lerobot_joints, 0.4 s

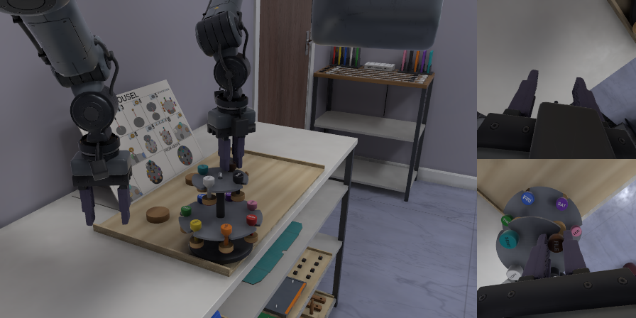R joints 82 16 -116 120 -69 -22 52, 283 -60 1024, 1 1 -100, -64 -77 -1, 22. L joints 86 37 -119 102 -59 -10 87, 427 208 1001, 0 0 -100, -91 -41 0, 53. Torso joints 630. Base. Camera -47 820 1420, 31 -87 -38, -94 -34 0
{"right_j1.pos": 81.8, "right_j2.pos": 16.1, "right_j3.pos": -115.9, "right_j4.pos": 120.0, "right_j5.pos": -68.6, "right_j6.pos": -21.5, "right_j7.pos": 51.7, "right_grip.pos": 24, "left_j1.pos": 85.5, "left_j2.pos": 37.2, "left_j3.pos": -119.3, "left_j4.pos": 102.3, "left_j5.pos": -59.1, "left_j6.pos": -10.1, "left_j7.pos": 87.3, "left_grip.pos": 56, "t1.pos": 630.0, "forward.pos": 0.0, "left.pos": 0.0, "turn_left.pos": 0.0}

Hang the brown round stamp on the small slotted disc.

{"right_j1.pos": 81.8, "right_j2.pos": 16.1, "right_j3.pos": -115.9, "right_j4.pos": 120.0, "right_j5.pos": -68.6, "right_j6.pos": -21.5, "right_j7.pos": 51.8, "right_grip.pos": 44, "left_j1.pos": 85.5, "left_j2.pos": 37.2, "left_j3.pos": -119.3, "left_j4.pos": 102.3, "left_j5.pos": -59.1, "left_j6.pos": -10.1, "left_j7.pos": 87.3, "left_grip.pos": 56, "t1.pos": 630.1, "forward.pos": 0.1, "left.pos": 0.0, "turn_left.pos": 0.0}
